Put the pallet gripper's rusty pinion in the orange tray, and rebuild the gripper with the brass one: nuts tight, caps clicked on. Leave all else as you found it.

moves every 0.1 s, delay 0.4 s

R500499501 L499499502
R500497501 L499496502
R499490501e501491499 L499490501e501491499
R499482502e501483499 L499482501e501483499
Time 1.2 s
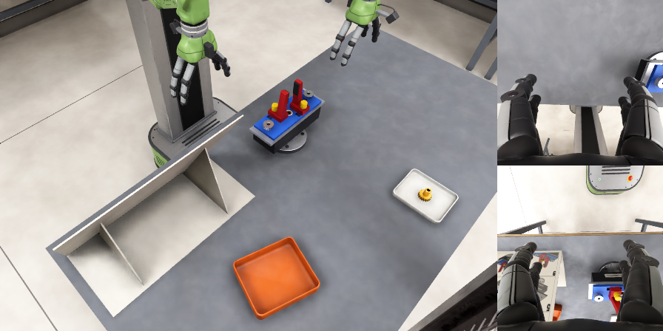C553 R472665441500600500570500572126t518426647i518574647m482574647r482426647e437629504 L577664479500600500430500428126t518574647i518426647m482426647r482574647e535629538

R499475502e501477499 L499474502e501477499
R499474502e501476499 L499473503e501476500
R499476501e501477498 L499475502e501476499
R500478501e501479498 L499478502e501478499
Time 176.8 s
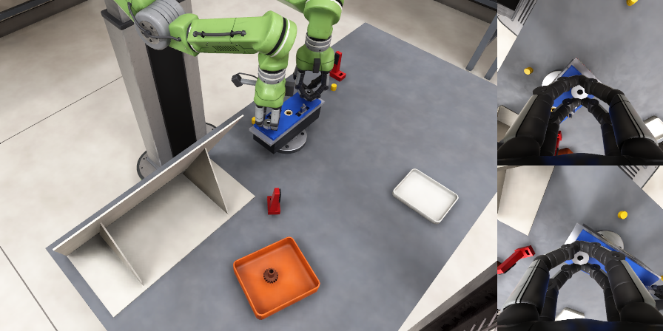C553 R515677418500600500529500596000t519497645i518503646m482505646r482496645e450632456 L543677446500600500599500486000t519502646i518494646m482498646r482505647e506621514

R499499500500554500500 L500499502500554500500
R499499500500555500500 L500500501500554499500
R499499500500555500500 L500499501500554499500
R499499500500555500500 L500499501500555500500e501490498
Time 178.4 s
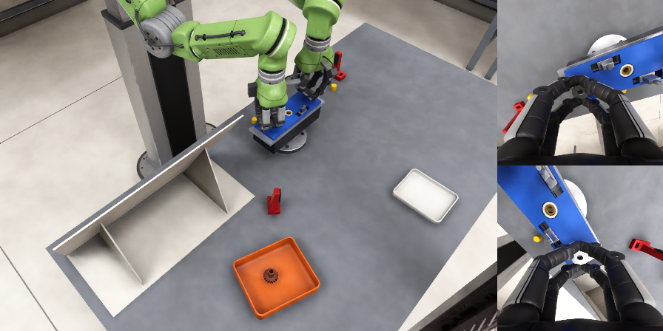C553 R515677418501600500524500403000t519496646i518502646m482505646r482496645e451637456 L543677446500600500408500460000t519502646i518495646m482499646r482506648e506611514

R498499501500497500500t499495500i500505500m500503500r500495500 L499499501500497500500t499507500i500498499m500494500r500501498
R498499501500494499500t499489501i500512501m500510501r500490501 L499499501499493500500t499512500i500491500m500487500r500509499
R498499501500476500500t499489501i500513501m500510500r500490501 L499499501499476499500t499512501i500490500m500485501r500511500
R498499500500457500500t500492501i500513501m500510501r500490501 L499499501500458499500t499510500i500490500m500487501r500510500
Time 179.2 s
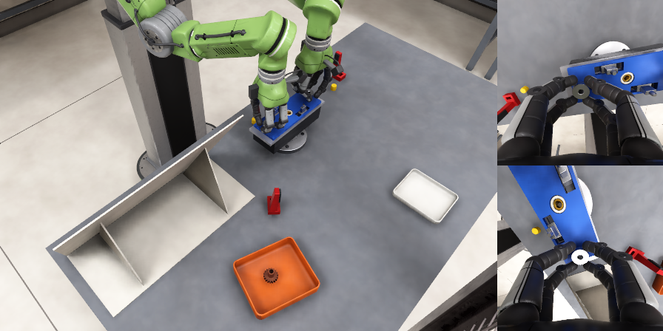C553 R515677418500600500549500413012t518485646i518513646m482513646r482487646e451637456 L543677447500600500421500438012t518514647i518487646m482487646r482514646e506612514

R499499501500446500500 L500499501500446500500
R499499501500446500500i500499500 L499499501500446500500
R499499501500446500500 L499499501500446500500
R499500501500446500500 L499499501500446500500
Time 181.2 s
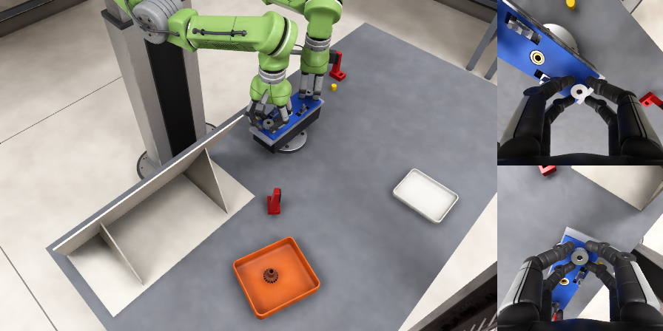C553 R515678418500600500402500522015t518485646i518515646m482515646r482485646e449628457 L543677446500600500506500600015t518515646i518484646m482484646r482516646e506627513

R499499501500446500500 L500499501500446500500
R500499501500450500500 L499499501500450499500
R499499501500469500500 L499499501500469499500
R499499500500488499500 L499499500500488500500
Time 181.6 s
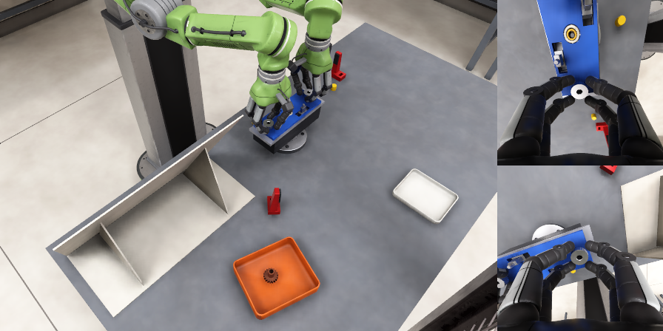C553 R515678418500600500416500445015t518485646i518515646m482515646r482485646e449625457 L543677446500600500433500574015t518515646i518484646m482484646r482516646e507630513

L499499500
hold
hold
hold
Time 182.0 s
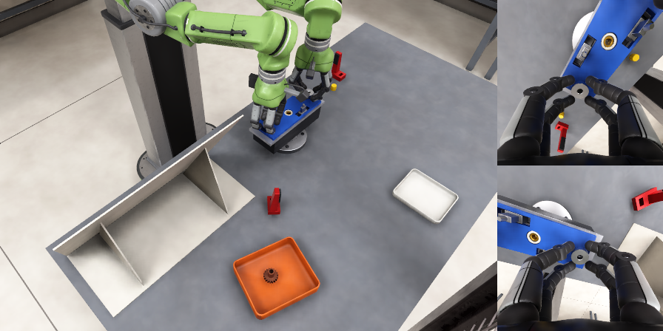C553 R515677418500600500460500408015t518485646i518515646m482515646r482485646e449623457 L543677446500600500403500526015t518515646i518484646m482484646r482516646e507632513

R499499501500502500500t500505500i500496500m500495500r500505500 L500499501499502500500t500496500i500504500m500504500r500496500
R499499501500503500500 L500499501499503500500
R499499501500503500500t500505500i500496500m500495500r500505500 L499499501500503500500t500496500i500504500m500504500r500496500
R500500501500506500500t500505500i500496500m500495500r500505500 L499499501500506499500t500496500i500504500m500504500r500496500
R499500501500523500500t500505500i500496500m500495500r500505500 L499499501500524500500t500495500i500504500m500504500r500496500
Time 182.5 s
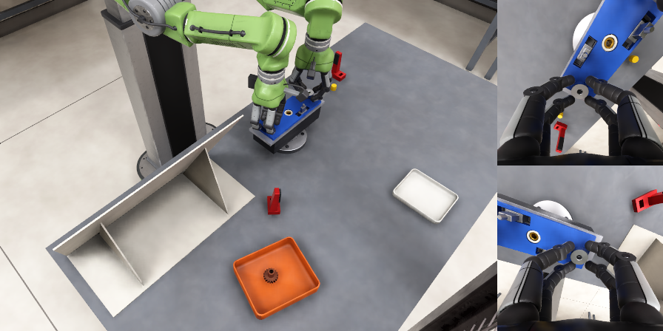C553 R515678417500600500460500408015t518485646i518515646m482515646r482485646e448623457 L543677446500600500403500525015t518515646i518484646m482484646r482516646e507632512

R499499501500543500500t500505500i500496500m500495500r500505500 L500500501500543500500t500495500i500504500m500504500r500496500e500492500
R499499500500552500500t500502499i500495500m500496500r500504500 L500500501500552500500t500495500i500505500m500504500r500496500
R499500501500554500500t500503499i500499499m500498499r500502499 L499500501500553500500i500499500m500504500r500500501
R499500501500554501500t500509496i500491496m500489495r500510495 L499500501500554500500t500496498i500505498m500504498r500495498
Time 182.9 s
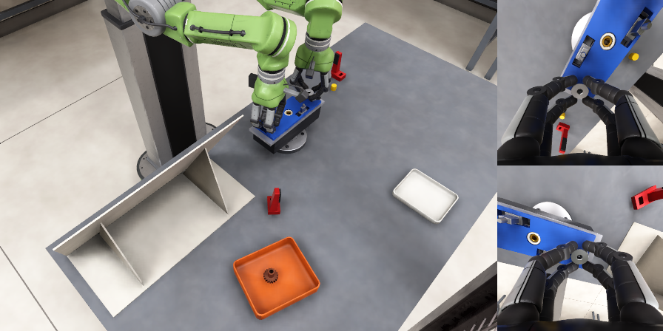C553 R515678418500600500455500411005t518490647i518511646m482510647r482490647e448623457 L543677446500600500405500531006t518511647i518489646m482489646r482511646e507632513

R499500501500554501500t500515493i500484491m500481490r500519490 L500500501500554500500t500491495i500514493m500512494r500487493
R499500500499554500500t500517491i500479488m500477487r500523487 L499500501500554500500t499486492i500523488m500520489r500479488
R499499500499554500500t500516491i500479489 L499499501500554500500t499486492i500523488m500520489r500479488
R499499500500554500500 L499499501500554500500m500520489r500479489
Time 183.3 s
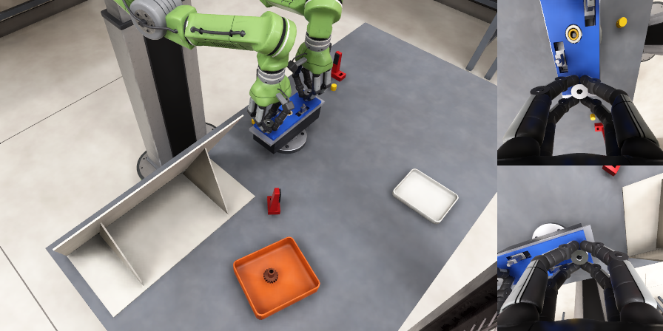C553 R515677418500600500408501461000t518492647i518508647m482507647r482493647e449626457 L543677446500600500447500585001t519507647i518490647m482492647r482509647e507629513

R499498500500554500500 L499499501500554500500
R498498500500554500500i500480489 L499499501500554499500e500490500
R498499500500554500500 L499499501500554500500
R498499500500554500500 L499499502500554500500
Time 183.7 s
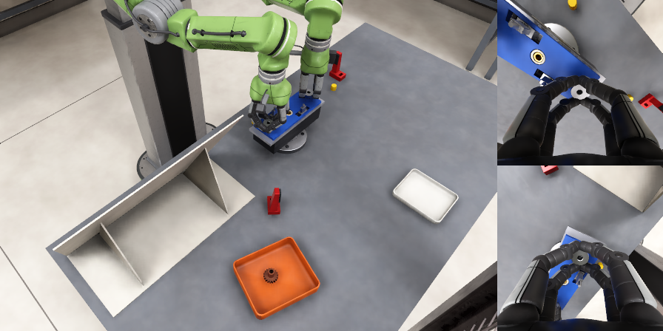C553 R515678418500600500408500538000t519495646i518505645m482503645r482498645e449628457 L543678446500600500524500597000t519503645i518492646m482495645r482506645e506627513

R498499500500554500500 L499499501500554500500
R498499500500554500500r500518490 L499499501500554500500
R498499500500554500500 L499499502500554500500
R498498501500554500500i500482490 L499499502500553500500
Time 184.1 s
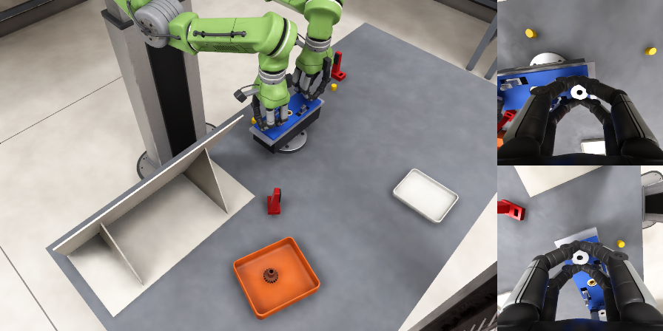C553 R515678418500600500463500593000t519495646i518505645m482504646r482498645e450631456 L543678446499600500586500551000t519503645i518492646m482495645r482506645e506623514

R498498501500554500500 L499499502500553499500
R499499501500554501500 L499499502500554499500
R499499501500554501500 L499499502500554500500
R499499501500554500500 L499499502500554500500e501490499
